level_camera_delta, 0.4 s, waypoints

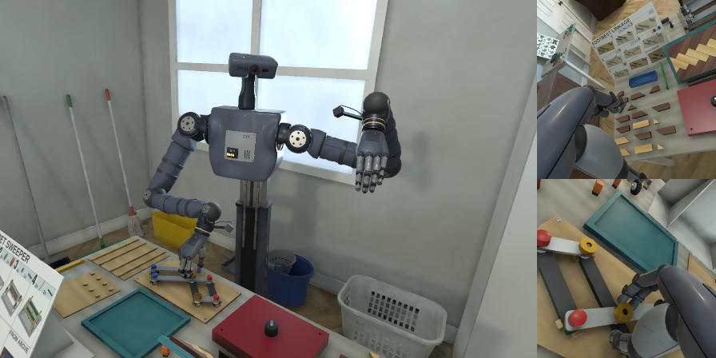R -223 670 961, 0 100 0, -55 0 -84, 33, tips 15 24 124, 24 72 126, 6 71 125, -10 41 63, -22 40 57. L 264 248 810, 0 100 0, 27 0 96, 96, tips 15 12 123, 21 -106 124, 4 -106 125, -13 -107 122, -28 -104 102. Base. Camera 718, 2 30 95, 100 -6 0

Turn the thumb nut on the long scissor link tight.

R469500492500500500497t500500500i499495499m500498500r500500501l501500502 L500500501 B500500500
